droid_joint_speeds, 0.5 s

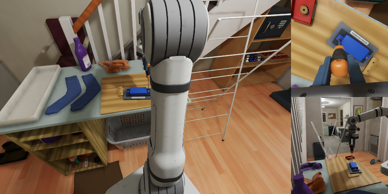R joints 27 12 94 -1 75 -37, 488 -224 202, -1 -1 -100, -16 99 0, 27. Torso joints 323. Camera -7 106 567, 60 -38 -70, -53 -85 0

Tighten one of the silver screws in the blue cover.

[-0.01, -0.01, 0.01, 0.00, -0.01, -1.97, 0.84, 0.000]
